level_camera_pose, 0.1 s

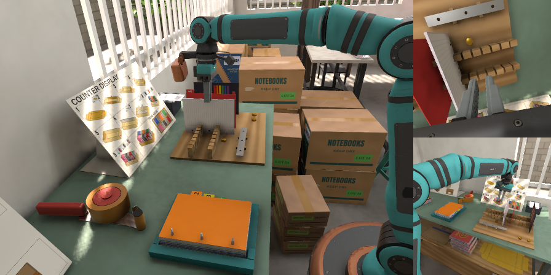R -15 366 894, -3 99 -14, -19 -15 -97, 13. Base. Camera 1369, -3 51 86, 100 5 0
R496591474497599486481485403013 B500500500

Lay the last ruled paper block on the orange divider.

R496590485500600498481498402013
